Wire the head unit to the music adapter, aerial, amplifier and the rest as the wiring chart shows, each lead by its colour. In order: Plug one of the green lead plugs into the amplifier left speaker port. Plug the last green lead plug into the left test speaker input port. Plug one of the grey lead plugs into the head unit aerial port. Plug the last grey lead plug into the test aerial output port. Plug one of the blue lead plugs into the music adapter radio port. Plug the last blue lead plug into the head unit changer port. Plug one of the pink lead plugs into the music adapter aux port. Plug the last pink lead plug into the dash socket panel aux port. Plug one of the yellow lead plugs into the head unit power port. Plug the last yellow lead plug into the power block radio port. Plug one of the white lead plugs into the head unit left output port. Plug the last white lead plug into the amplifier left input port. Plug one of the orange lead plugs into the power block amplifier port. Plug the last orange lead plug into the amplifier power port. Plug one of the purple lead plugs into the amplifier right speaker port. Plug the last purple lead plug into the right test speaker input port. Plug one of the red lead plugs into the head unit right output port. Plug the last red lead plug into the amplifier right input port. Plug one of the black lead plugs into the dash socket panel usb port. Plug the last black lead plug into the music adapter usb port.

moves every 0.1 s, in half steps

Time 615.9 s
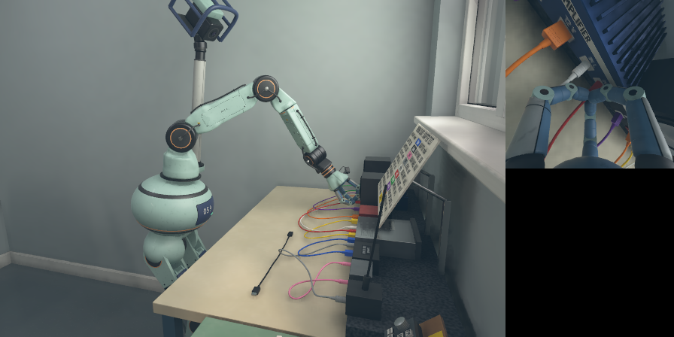C512 R601613588562574474501466406001t500491633i505503630m492506633e511496597

hold
hold
R512500497
R517500493
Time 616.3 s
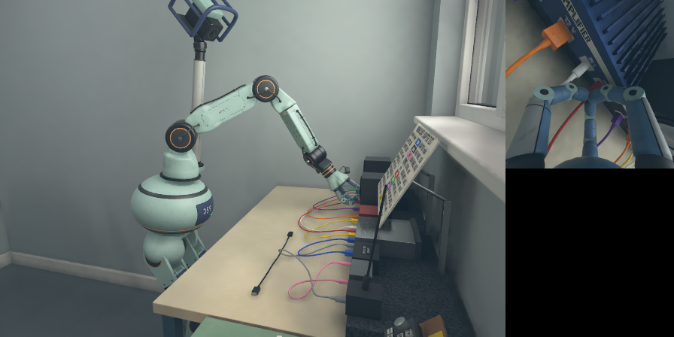C512 R601612588562574474502466406001t500491633i505503630m491506633e511496597

R511500498t500504496i498499498m507495494
R503502501t500498499i504502502m500499498
R501502502t500494500i508504503m496502500
R498502501i509505503m495502500
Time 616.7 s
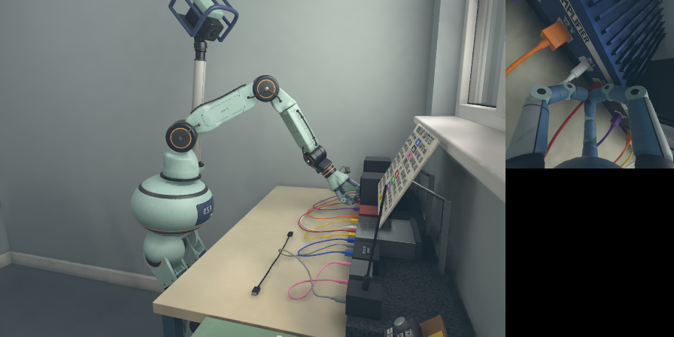C512 R601612588562574474501466406004t500489632i507504630m491506632e511496597

R497500502t500494501i509505504m495502501
R493498504i504503502
R489486505t500496501m499500500
R481476508
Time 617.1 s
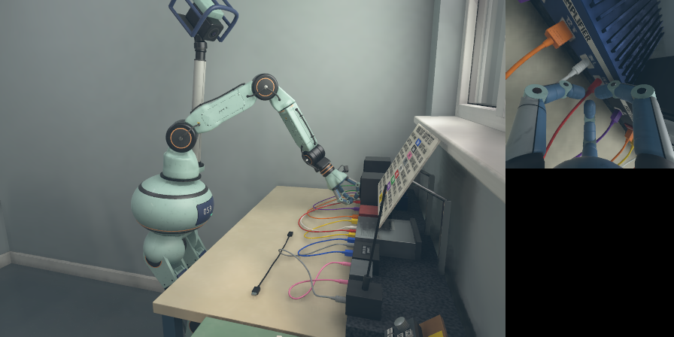C512 R599610589562574474501466406017t500483633i514508633m486508633e510495597

R468460514500502500500i500499500
R454452511500506500500t500501500i499499500
R441456484500514500500t500502500
R432470452501522502500
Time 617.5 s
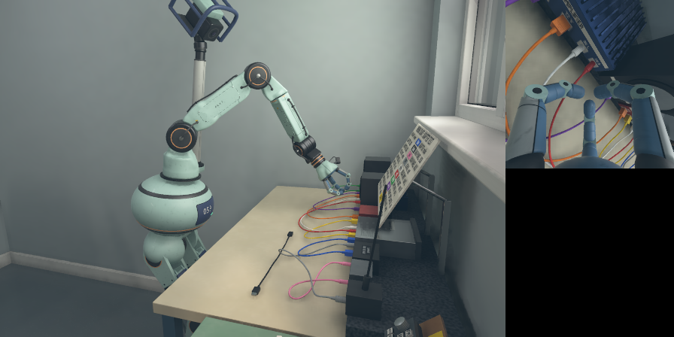C512 R588601587561573470494466406016t500484633i513508633m486508633e504484598

R431484426502526503500
R432494408502530503500t500501500
R432498401502532503500
R431500399499534503500
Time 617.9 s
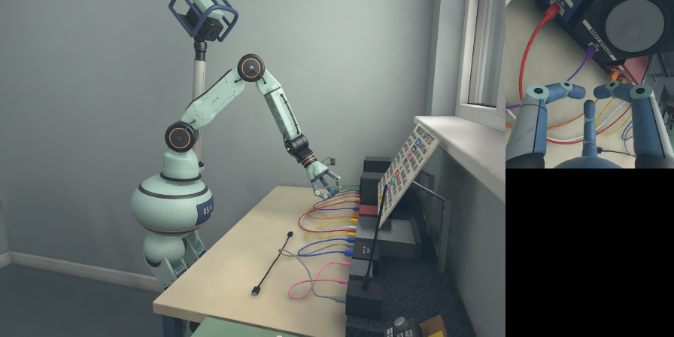C512 R573599567551575459474468409015t500485633i513507633m486508633e498477591

R431500399499534503500
R434502400502534503500
R433502398502536503500
R434502400502538503500
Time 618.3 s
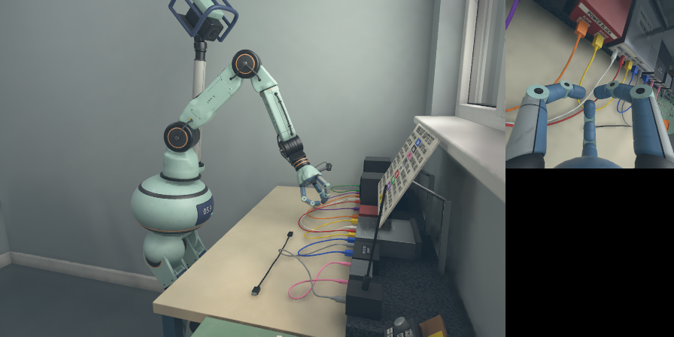C512 R558600545538577448452468418015t500485633i513507633m486508633e495474583

R433500398501538502500
R433500398501536502500
R434500400502536503500
R435500402502536503500
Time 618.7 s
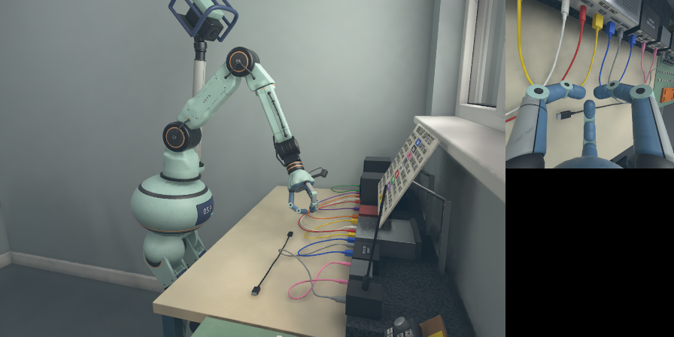C512 R543600522521578442432469434015t500485633i513507633m486508633e492473573

R434500400501538502500
R434500400501536502500
R434500400503536501500
R434500400503536501500
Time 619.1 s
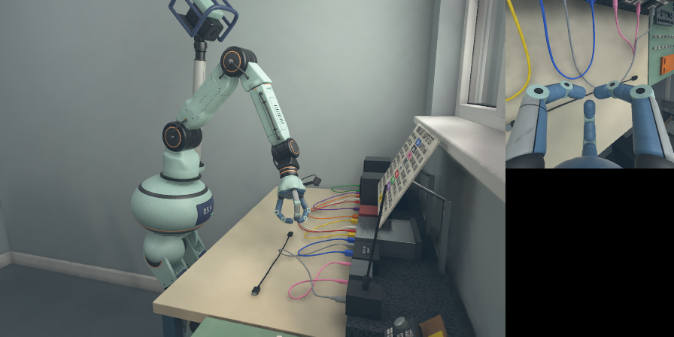C512 R528600500504580440416470454015t500485633i513507633m486508633e488474562

R434500400503534501500
R432500401501532502500
R433502403500530500500
R436508403502530499500
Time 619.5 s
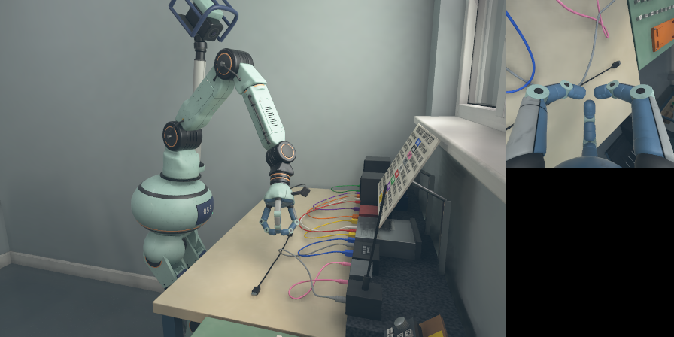C512 R513600478490581442408471475015t500485633i513507633m486508633e484477551

R443518413502526499500
R449526423500522500500
R459534438500518500500
R468538452500514500500
